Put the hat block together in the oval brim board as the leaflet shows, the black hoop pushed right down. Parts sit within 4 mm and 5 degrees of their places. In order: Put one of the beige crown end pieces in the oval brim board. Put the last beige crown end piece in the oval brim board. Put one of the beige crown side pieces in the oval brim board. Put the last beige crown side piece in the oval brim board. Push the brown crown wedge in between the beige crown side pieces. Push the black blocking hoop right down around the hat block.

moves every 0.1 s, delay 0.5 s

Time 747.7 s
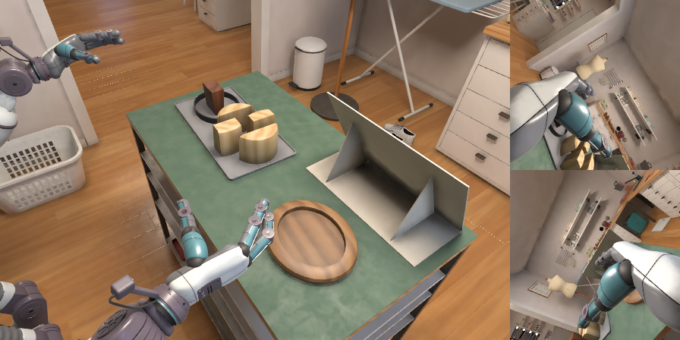C544 R486622353499495600600504501119t521487652i530630654m506630655e364665251 L396610486599491488488502401119t521513652i530370654m506370654e263685414

hold
B502498501
B506492502
B512484504
B517476505
B522470506
B524466507
B525466508
B524468508
B521472507
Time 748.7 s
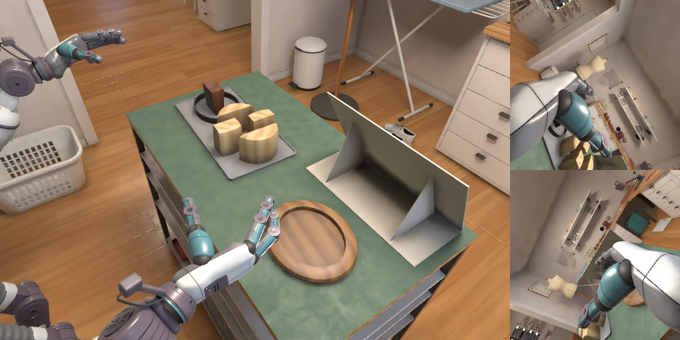C544 R490621353498495600600503502119t521487652i530630654m506630655e368665251 L399610486599490488489502401119t521513652i530370654m506370654e266685414

B517478505
B511485503
hold
hold
hold
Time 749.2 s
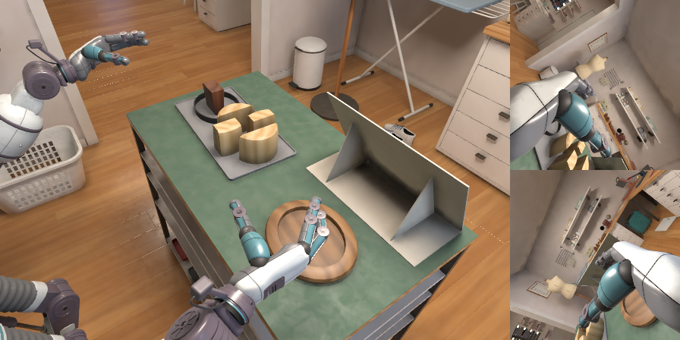C544 R513622354495495600600504505119t521487652i530630654m506630655e394665248 L418610484599491491491502400119t521513652i530370654m506370654e287685408

hold
hold
hold
hold
hold
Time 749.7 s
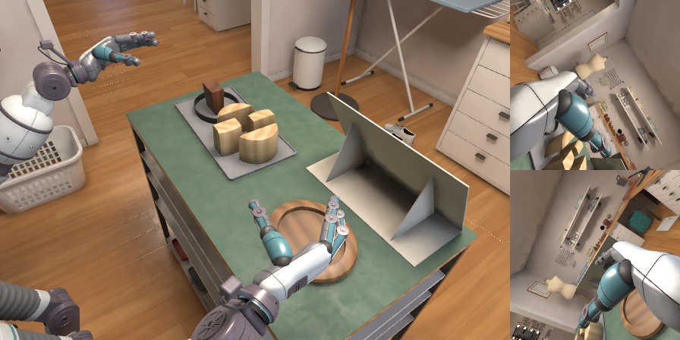C544 R517622354495495600600504505119t521487652i530630654m506630655e399665248 L421610484599491492492502400119t521513652i530370654m506370654e292685407

hold
R511491510497499500500
R524481521494499499500
R534472530492498499500
R537472533490498499500
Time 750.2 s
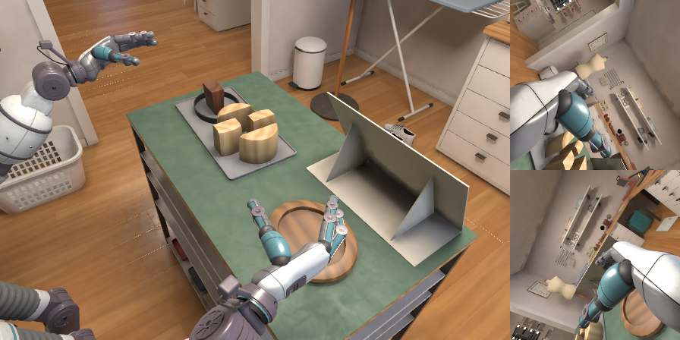C544 R518622354495495600600504505119t521487652i530630654m506630655e399665248 L422610484599491492492502400119t521513652i530370654m506370654e292685407

R538469534490498499500
R537469535490498498500
R537469534490498498500
R538469534490499498500
R538469535490499499500
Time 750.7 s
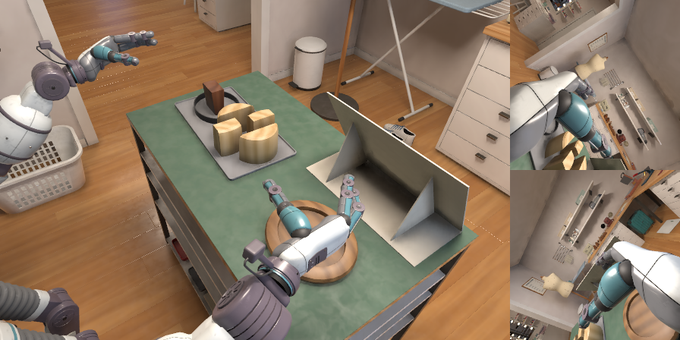C544 R527614362492503600600503508119t521486652i530630654m506630655e415661246 L422610484599491492492502400119t521513652i530370654m506370654e292685407

R537470535490498499500
R536470533490498498500
R534472531491499498500e551449516
R530475527492499498500e543452515
R527477524493499498500e535462518
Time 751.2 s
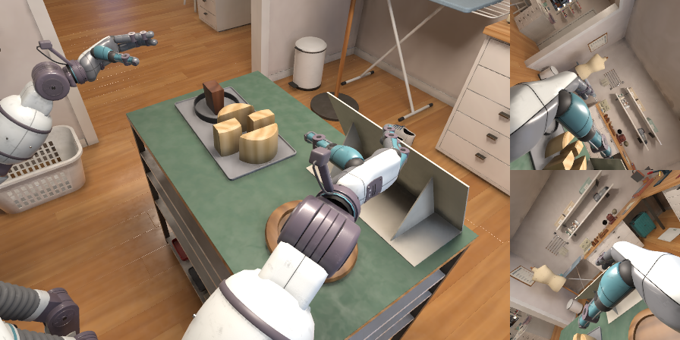C544 R545600380488520597599502512119t521486652i530630654m506630655e451645249 L422610484599491492492502400119t521513652i530370654m506370654e292685407

R525480522493500498500
R525480523494500498500e526489537
R525479524494499498500e524503551
R525480526493498498500e523510562
R527478528493499498500e522507571
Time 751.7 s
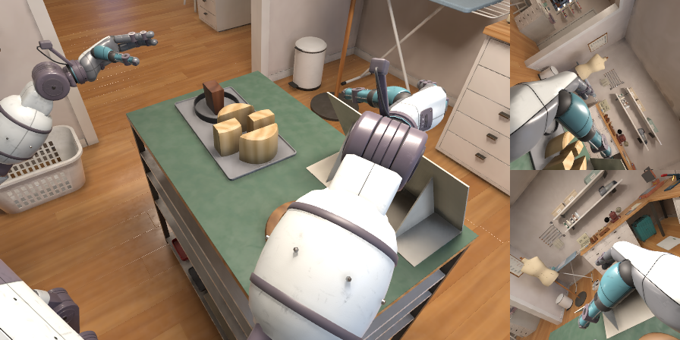C544 R563586396485536592599502516119t521486652i530630654m506630655e482618259 L422610484599491492492502400119t521513652i530370654m506370654e292685406

R529476530492499498500e522500578
R531472533492498498500e521491584
R533472536491498497500e520481587
R533471536491498497500e518467575
R530473533491499497500
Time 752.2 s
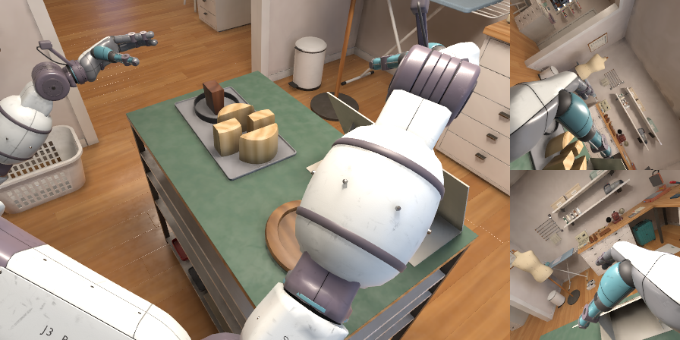C544 R575577406484545588598501518119t521486652i530630654m506630655e493616278 L422610484599491492492502400119t521513652i530370654m506370654e292685407

R523480524493500497500
R512489511496500498500
hold
R501500499500501499500
hold
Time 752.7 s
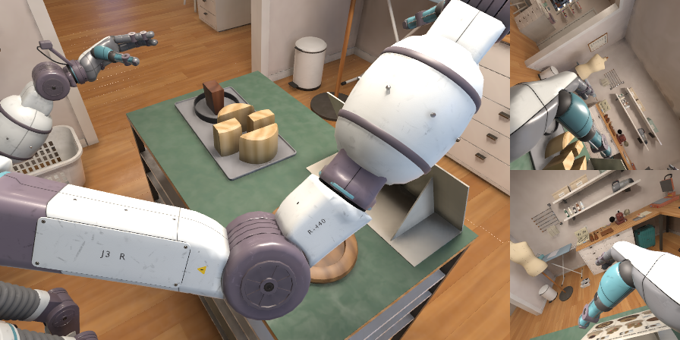C544 R592564422481557580598501522119t521486652i530630654m506630654e503610318 L422610484599491492492502400119t521513652i530370654m506370654e292686406

R499501502t500501500i500499500m500499500
R490511509499495500500t500504501i500496501m500495500
R479521517497489499500t500508501i500492501m500492500
R470529524496484499500t500510501i500490501m500490500
R466531527495482498500t500511500i500490500m500489500
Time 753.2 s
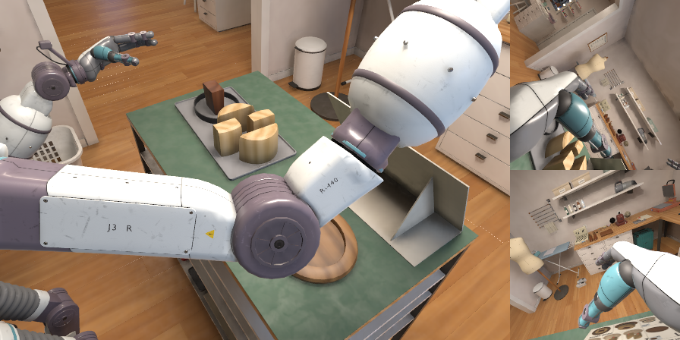C544 R596560426483562577598500522119t521486652i530630654m506630654e506599327 L422610484599491492492502400119t521513652i530370654m506370654e292685407

R464533528495482498500t500510500i500490500m500489500
R464534528495482498500t500511500i500490500m500489500
R463533528496481498500t500511500i500489500m500489500
R463534528496481498500t500511500i500489500m500489500
R464534528496481497500t500508500i500497500m500498500
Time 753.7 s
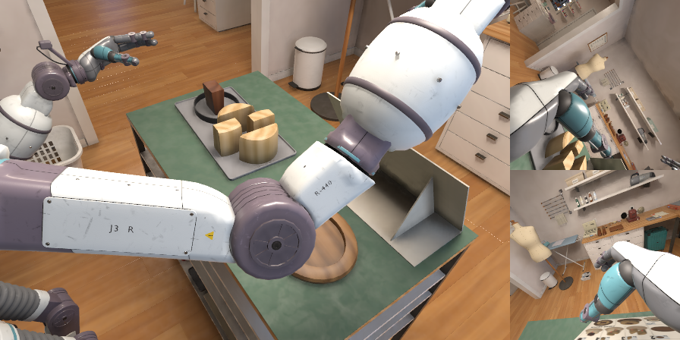C544 R587569433472565571593500537104t522496653i530619655m506621654e505603328 L422610484599491492492502400119t521513652i530370654m506370654e292685407

R464533529496481497500t500499500m500499500
R463533529497481497500t499500500i500499500m500498500
R463533529497481497500t500503500m500498500
R462534528497481496500t501519498i500488499m500494499
R463533528497482496500t500501500i500499500m500498500
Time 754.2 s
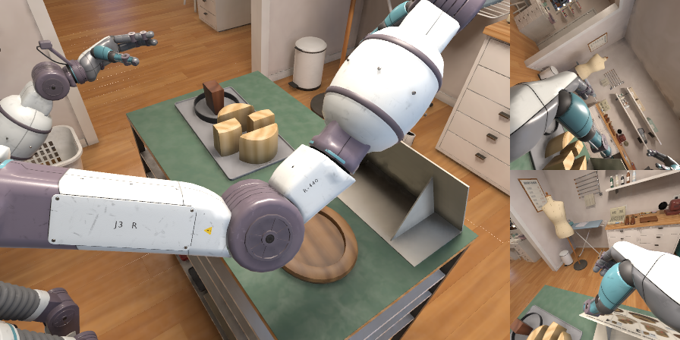C544 R566588448455573552575500566069t522513653i530603655m506603654e501611336 L422610484599491492492502400119t521513652i530370654m506370654e292685407

R462534528497482496500t500497500i500501500
R463533529498482495500t499492501i500504500
R462533529498482495500
R462533528498482496500
R462533528499482496500
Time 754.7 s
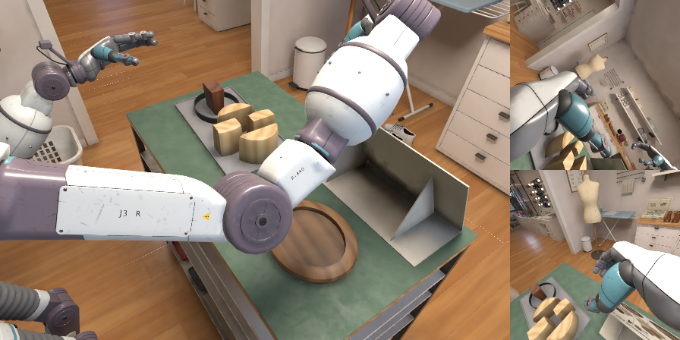C544 R547605461446578531549500587054t522524653i530596654m506600654e497615347 L422610484599491492492502400119t521513652i530370654m506370654e292685407

R462533528499482495500
R461534528499481495500
R461533528500481495500
R462533528500482495500e486499527
R461534528500482495500e485499527
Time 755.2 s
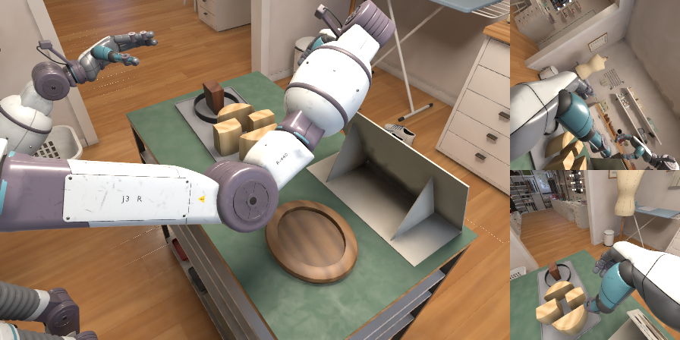C544 R528622475446583511520500598065t521515653i530600654m506601654e492619360 L422610484599491492492502400119t521513652i530370654m506370654e292685407

R462532527501482495500e483498529
R461533527501482495500e479498532
R461532527502482495500e478496532
R460533527502482495500
R463532525502483495500
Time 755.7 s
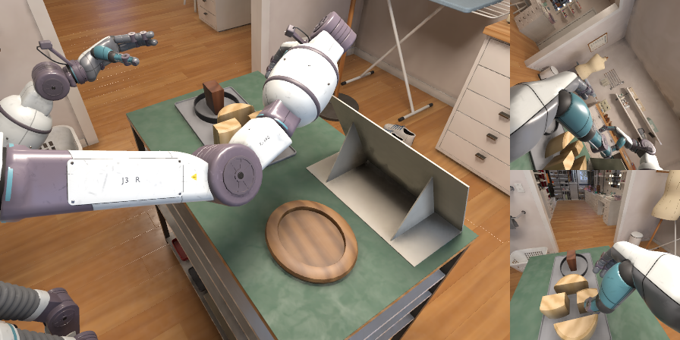C544 R509639488453588494487500599065t521515653i530600654m506601654e484619374 L422610484599491492492502400119t521513652i530370654m506370654e292685407

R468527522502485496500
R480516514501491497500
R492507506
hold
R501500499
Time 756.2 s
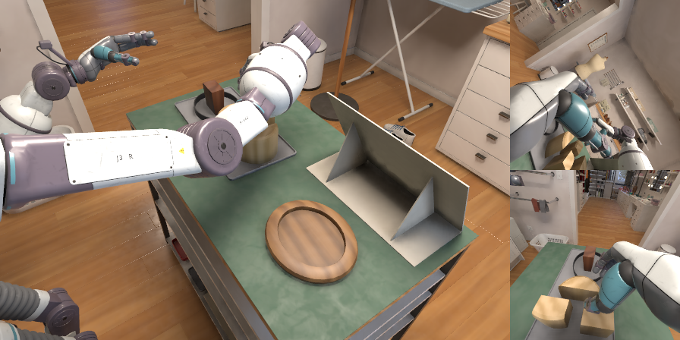C544 R492655500463592484460500592065t521515653i530600654m506601654e476618387 L422610484599491492492502400119t521513652i530370654m506370654e292685407

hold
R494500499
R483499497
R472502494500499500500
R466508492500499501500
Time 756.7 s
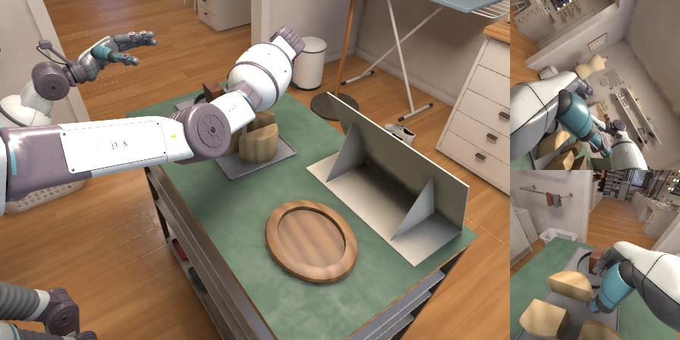C544 R485661505468593481450500587065t521516653i530600654m506601654e470615396 L422610484599491492492502400119t521513652i530370654m506370654e292685407

R469516492
R479524494
R489526496
R495525497
R497518498
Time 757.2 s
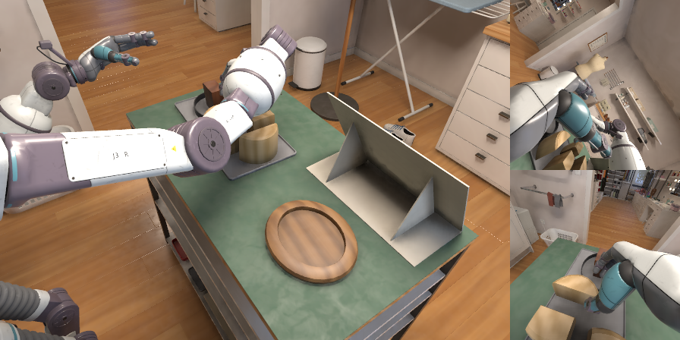C544 R478661504469593481450500586065t521516653i530600654m506601654e469621392 L422610484599491492492502400119t521513652i530370654m506370654e291685407

R498509498
hold
hold
hold
Rt500503500i500499500m500499500
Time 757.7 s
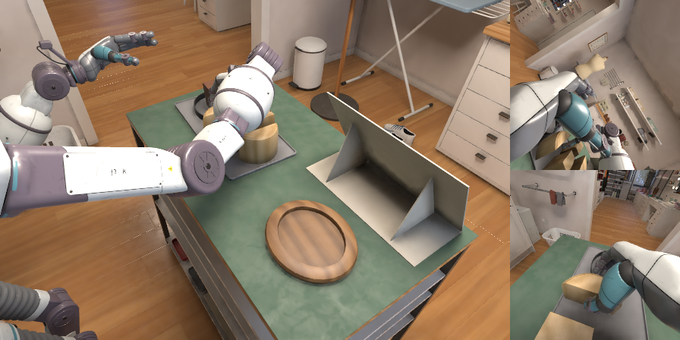C544 R469673501468593481450500586065t521516653i530600654m506601654e465633387 L422610484599491492492502400119t521513652i530370654m506370654e292685407

Rt500506500i500495500m500495500
hold
Rt500505500i500495500m500495500
Rt500504500i500495500m500495500
Rt500504500i500495500m500495500
Rt500504500i500495500m500495500
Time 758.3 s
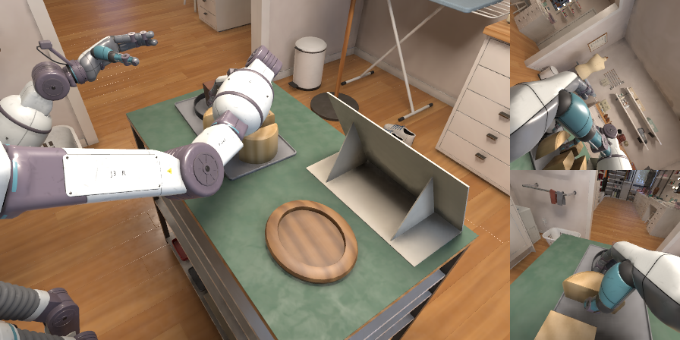C544 R469673501467593481450500586063t521517653i530600654m506600654e465633386 L422610484599491492492502400119t521513652i530370654m506370654e292685407

Rt500499500i500495500m500495500
Rt500500499i501500500m500499500
Rt501509498i500496499m500498499
Rt501519496i500491498m500496498
Rt502525495i499486497m500493498
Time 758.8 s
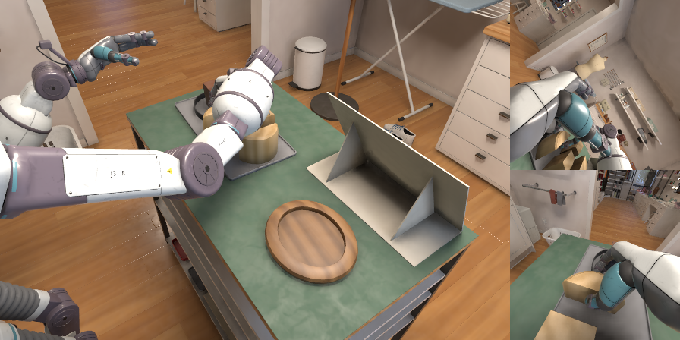C544 R469673501467593481450500586048t521523654i530592655m506592654e465633386 L422610484599491492492502400119t521513652i530370654m506370654e292685407

hold
Ri500485497m500492498
R501494501i500485497
R502483501
R506470502t502523495
R512462502
R519458502e514474507
R527456503
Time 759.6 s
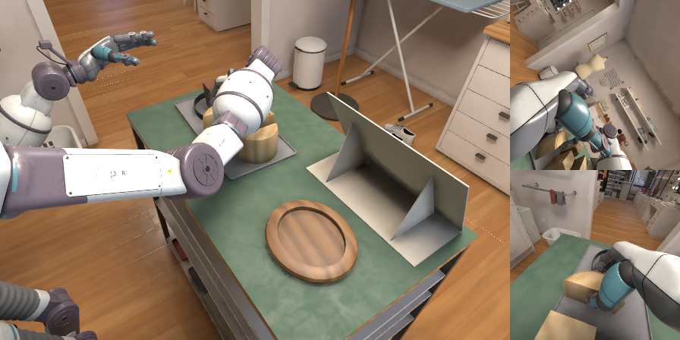C544 R469673501467593481450500586044t521526653i530589654m506591654e465633386 L422610484599491492492502400119t521513652i530370654m506370654e292685407

R534459499
R538465489
R540472476
R540479465500501500500e526492474
R538486458e529495464
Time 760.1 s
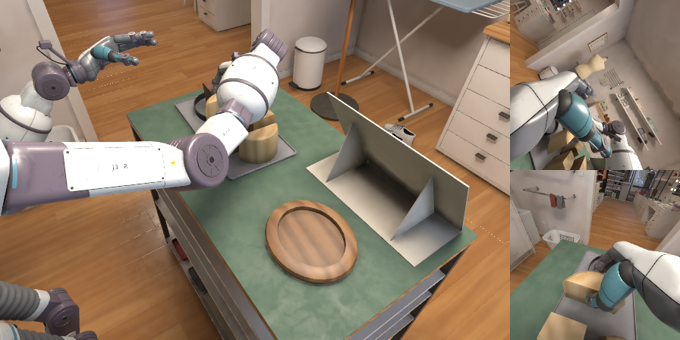C544 R474660502468593481450500586044t521526653i530589654m506590654e469627388 L422610484599491492492502400119t521513652i530370654m506370654e292685407

R535493454e527501461
R532496453e521505462
R530499452e518508462
R530498452
R530499451
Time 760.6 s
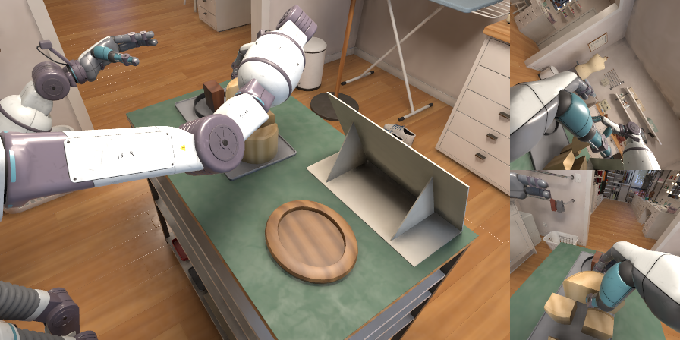C544 R492643494468593482450500587044t521526653i530589654m506590654e478616385 L421610484599491492492502400119t521513652i530370654m506370654e291685407

R530499451
R530499451
R530499451499501500500
R529500451
R528501450
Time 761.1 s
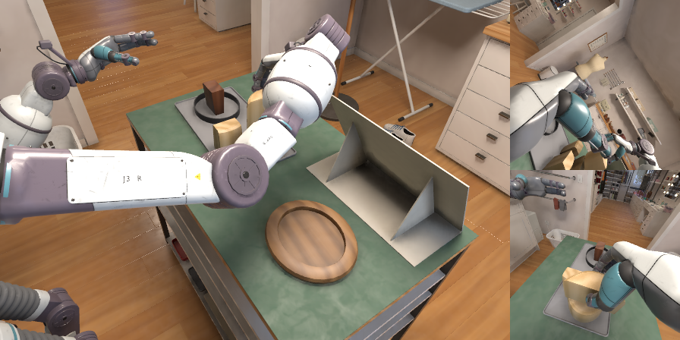C544 R510642468468593482450500587044t521526653i530589654m506590654e491619361 L422610484599491492492502400119t521513652i530370654m506370654e291685407

R526503450
R523506449e509497457
R518510447e510494450
R512514447e505499448
R503520449500500501500e498509450
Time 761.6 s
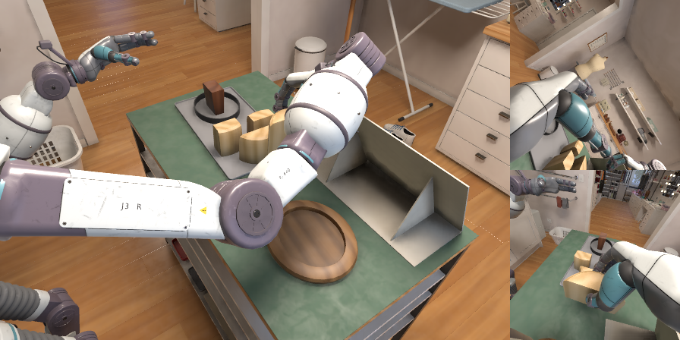C544 R524642443468593482451500587044t521526653i530589654m506590654e496621343 L422610484599491492492502400119t521513652i530370654m506370654e291685407

R495526454e493515453
R492530460e491515457
R492531470e490512467
R495531481
R497524491
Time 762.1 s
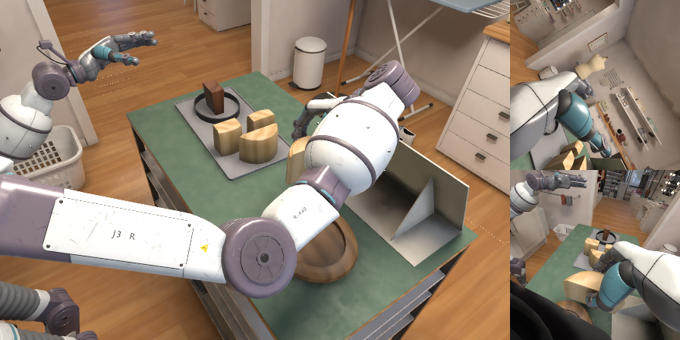C544 R533647416468593482451500587044t521526653i530589654m506590654e498621319 L422610484599491492492502400119t521513652i530370654m506370654e291685407

R499513497
hold
hold
hold
R498507500500501500500
